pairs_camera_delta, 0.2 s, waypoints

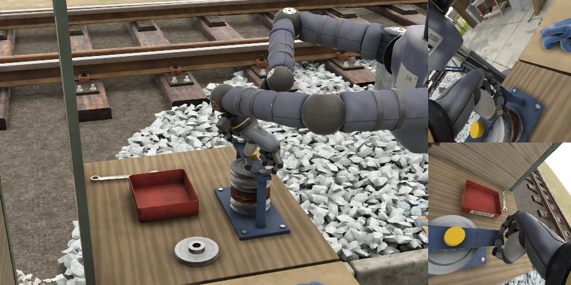R 75 4 1793, 1 90 43, -97 -9 22, 6, tips 17 31 107, 18 60 109, 6 44 74, -10 40 65, -21 39 60. L 125 82 1626, 1 90 43, -97 -9 21, 5, tips 17 -31 106, 18 -60 109, 6 -43 74, -10 -40 66, -22 -39 60. Base. Camera 929, -1 -91 -42

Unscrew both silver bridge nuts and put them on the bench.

R: position x=+0 y=+0 z=+0 rotation rx=-0.1 ry=-12.2 rz=-5.7 grip=-6 thumb thumb_x=+0 thumb_y=+3 thumb_z=-2 index index_x=+1 index_y=-6 index_z=-3 middle middle_x=+0 middle_y=+0 middle_z=+0 ring ring_x=+0 ring_y=+0 ring_z=+0 little little_x=+0 little_y=+0 little_z=-1 | L: position x=+0 y=+0 z=+0 rotation rx=-0.1 ry=-12.2 rz=-5.7 grip=-5 thumb thumb_x=+1 thumb_y=-3 thumb_z=-2 index index_x=+1 index_y=+6 index_z=-3 middle middle_x=+0 middle_y=+0 middle_z=+0 ring ring_x=+0 ring_y=-1 ring_z=-1 little little_x=+0 little_y=+0 little_z=-1 | base forward=+0 left=+0 turn_left=+0.0
